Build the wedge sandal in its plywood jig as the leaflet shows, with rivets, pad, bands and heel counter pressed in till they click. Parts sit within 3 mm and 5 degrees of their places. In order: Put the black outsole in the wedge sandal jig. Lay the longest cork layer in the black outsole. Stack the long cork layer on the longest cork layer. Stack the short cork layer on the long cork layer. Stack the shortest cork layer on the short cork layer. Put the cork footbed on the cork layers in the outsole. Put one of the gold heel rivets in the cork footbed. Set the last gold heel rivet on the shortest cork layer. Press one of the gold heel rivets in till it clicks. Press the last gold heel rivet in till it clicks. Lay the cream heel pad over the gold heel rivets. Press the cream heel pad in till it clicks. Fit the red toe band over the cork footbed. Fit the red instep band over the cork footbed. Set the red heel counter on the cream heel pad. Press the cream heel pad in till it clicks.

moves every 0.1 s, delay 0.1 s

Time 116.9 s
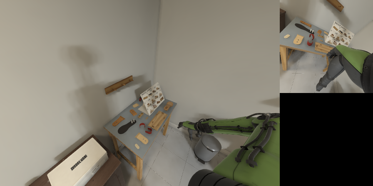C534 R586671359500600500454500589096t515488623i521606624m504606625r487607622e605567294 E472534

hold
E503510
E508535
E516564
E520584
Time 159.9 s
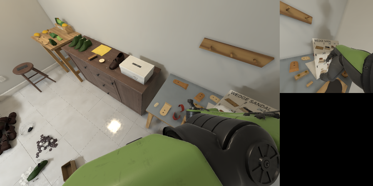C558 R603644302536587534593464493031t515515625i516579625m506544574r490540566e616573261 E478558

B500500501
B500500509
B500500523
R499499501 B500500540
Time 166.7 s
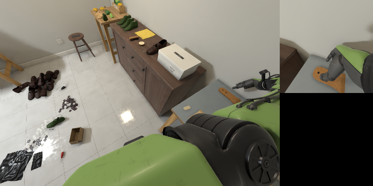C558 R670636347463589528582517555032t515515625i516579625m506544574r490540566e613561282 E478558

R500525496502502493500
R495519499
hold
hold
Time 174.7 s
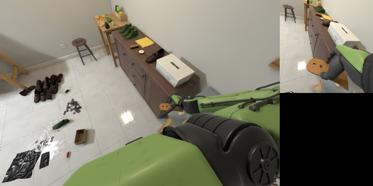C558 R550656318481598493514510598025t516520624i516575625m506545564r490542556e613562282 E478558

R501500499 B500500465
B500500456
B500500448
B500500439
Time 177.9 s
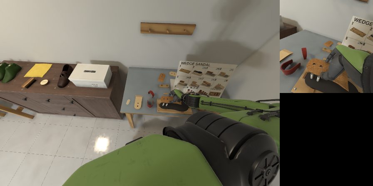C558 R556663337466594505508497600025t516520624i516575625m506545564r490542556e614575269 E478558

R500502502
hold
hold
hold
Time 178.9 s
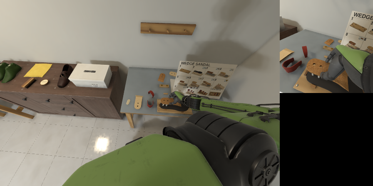C558 R556666333462592502509502600025t516520624i516575625m506545564r490542556e614576267 E478558

R501506494500500501500
R500504498
hold
R500500500500500500500
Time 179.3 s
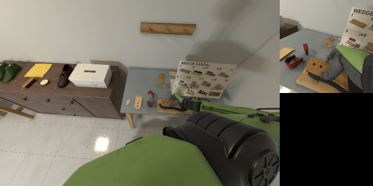C558 R557668331460592502510503599025t516520624i516575625m506545564r490542556e614578264 E478558

R500500500
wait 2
R500499500
R500498500499500500500
R500499500
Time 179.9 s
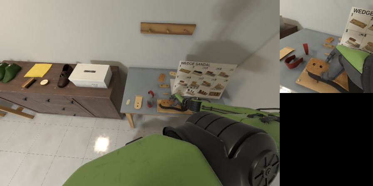C558 R557668331460592501510503599025t516520624i516575625m506545564r490542556e614578264 E478558

R500501500501500500500
hold
hold
hold
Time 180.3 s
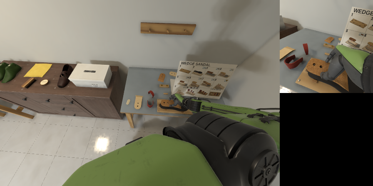C558 R557668331460592502510503599025t516520624i516575625m506545564r490542556e614578264 E478558

R499499500
R499498500499500500500
R500499499500500500500
R500502499
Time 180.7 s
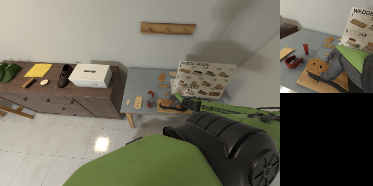C558 R557668331460592501510503599025t516520624i516575625m506545564r490542556e614578265 E478558

hold
hold
hold
hold
hold
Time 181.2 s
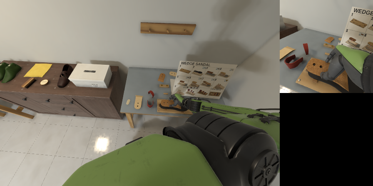C558 R557668331460592502510503599025t516520624i516575625m506545564r490542556e614578264 E478558

R500500500
R500501500
R500502500
R500503500
R500503500
R499503500
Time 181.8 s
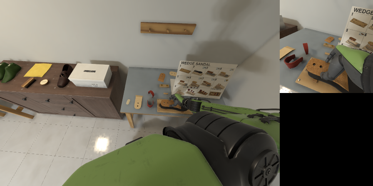C558 R557668331460592502510502599025t516520624i516575625m506545564r490542556e614579263 E478558

R499504500
R500504500
R500504500e500504499
R500504500e500505500
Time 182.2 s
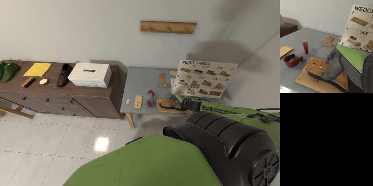C558 R557668331460592502510502599025t515520624i516575625m506545564r490542556e613578263 E478558

R499505500e500505500
R499505500e500505500
R500505500e500505500
R500505500e500505500
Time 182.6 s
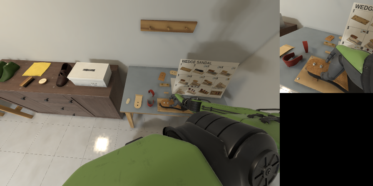C558 R557668331460592502510502599025t515520624i516575625m506545564r490542556e614578264 E478558

R500505500e500505500
R500505500e500505500
R500505500e500505500
R500504500e500505500
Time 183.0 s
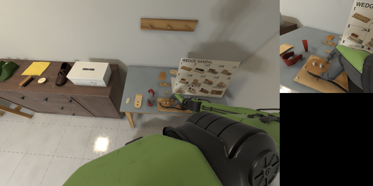C558 R557668331460592502510503599025t515520624i516575625m506545564r490542556e614578264 E478558

R499504500e500504500
R499504500e500504500
R500503500e500504500
R500502500e500503499
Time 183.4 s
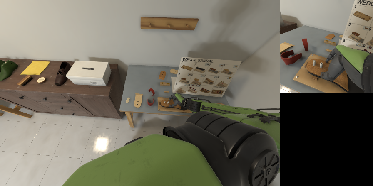C558 R557668331460592502510503599025t515520624i516575625m506545564r490542556e614578264 E478558

R500502500e500503499
R500502500e500503500
R500502500e500502500
hold
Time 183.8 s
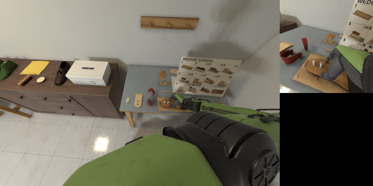C558 R557668331460592502510502599025t515520624i516575625m506545564r490542556e614578264 E478558

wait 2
Rm500500499r500501500
Rt500506499i500493499m500500502r500500502
Rt500499500i500501500m500499507r500498506
Rt500494500i499505500m500500508r500499507
Rt500493500i499506500m500500506r500499506
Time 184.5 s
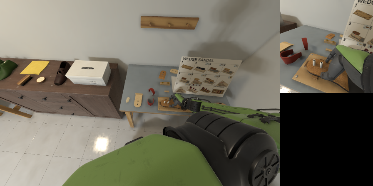C558 R557668331460592502510502599025t515520624i516575625m506544566r490542559e614578264 E478558

Ri499507500m500500505r500499504
Rt500498500r500499503
Ri500501500
Ri500499500
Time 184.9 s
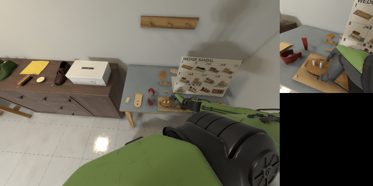C558 R557668331460592502510502599035t515513624i515581625m506544574r490540566e614578264 E478558

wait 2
R498490502498502496500
R495478505496503491500
R486465508499501487500
R477459510502496486500
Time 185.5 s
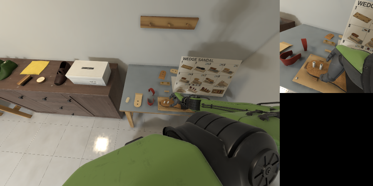C558 R556664332466594500512504599034t515513624i515581625m506544575r490540566e614572271 E478558

R473467513502487492500
R474482514500479501500
R481495512497478508500
R488500508494479512500
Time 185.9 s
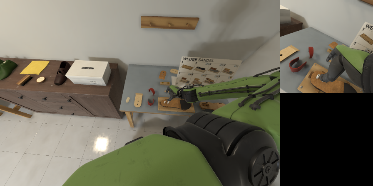C558 R547651337477597497496502600034t515513624i515581625m506544575r490540566e610554291 E478558

R494499505493480513500
R496495502494480513500
R495490499498478509500
R492486498502476505500
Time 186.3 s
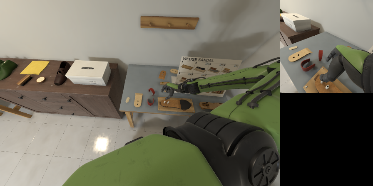C558 R542650339463591480465507593034t515513624i515581625m506544575r490540566e607550296 E478558

R489482497504475503500
R488479497503473503500
R490476497501473504500
R493473497499474505500
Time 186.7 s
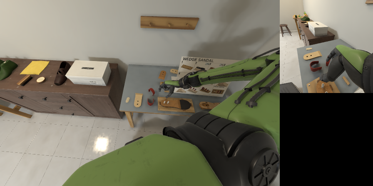C558 R538643337468590470433501574034t515513624i515581625m506544575r490540566e603545301 E478558

R497475496499478505500
R499480496499484504500
R499489497499491502500
R500496498
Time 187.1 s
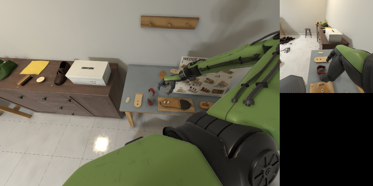C558 R537633336473588460414496550034t515513624i515581625m506544575r490540566e597538307 E478558

hold
hold
B500500501
B500500509
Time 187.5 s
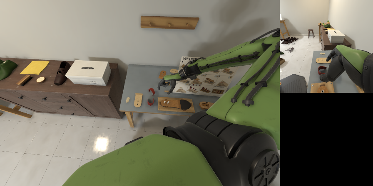C558 R536631335474587458411496546034t515513624i515581625m506544575r490540566e597537308 E478558

B500500523
B500500540
R498499501 B500500554
B500500564
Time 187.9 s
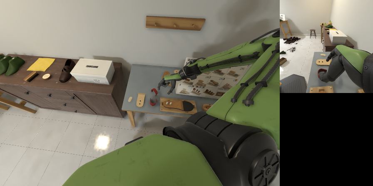C558 R536632335474587458411495546034t515513624i515581625m506544575r490540566e596537308 E478558

B500500569
R499500499 B500500569
B500500564
B500500554
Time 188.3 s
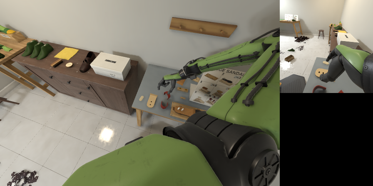C558 R536631335474587458411496546034t515513624i515581625m506544575r490540566e597537308 E478558

B500500542
B500500527
hold
R502500500
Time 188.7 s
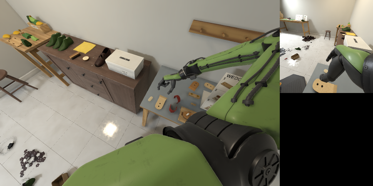C558 R536631335474587458411496546034t515513624i515581625m506544575r490540566e597537308 E478558

hold
hold
hold
hold
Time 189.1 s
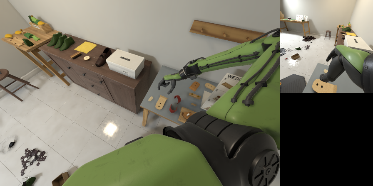C558 R536631335474587458411496546034t515513624i515581625m506544575r490540566e596537308 E478558

R500502500
R500507500e500508500
R500515500e500515500
R499522500e500520500
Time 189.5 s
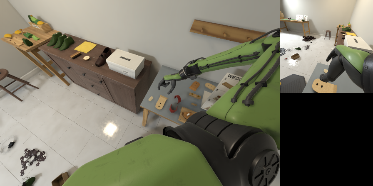C558 R537632335474587458411496546034t515513624i515581625m506544575r490540566e597537308 E478558

R499526500e500523500
R500527501e500524500
R500525501e500523500
R499524501e500522500
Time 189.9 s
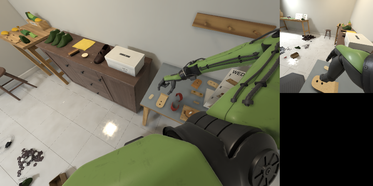C558 R537633335474587458411496546034t515513624i515581625m506544575r490540566e597537308 E478558

R499524501e500522500
R499524501e500522500
R499524501e500522500
R499523501e500522500
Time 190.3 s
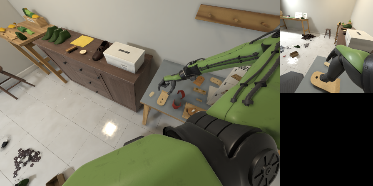C558 R537633335475587459411496546034t515513624i515581625m506544575r490540566e597537308 E478558

R499519501e500521500
R499512501e499515500
hold
hold
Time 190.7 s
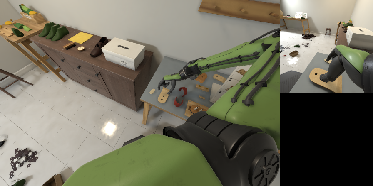C558 R537632335474587458411496546034t515513624i515581625m506544575r490540566e597537308 E478558

hold
hold
hold
R503513494501501499500t500501500i500499500
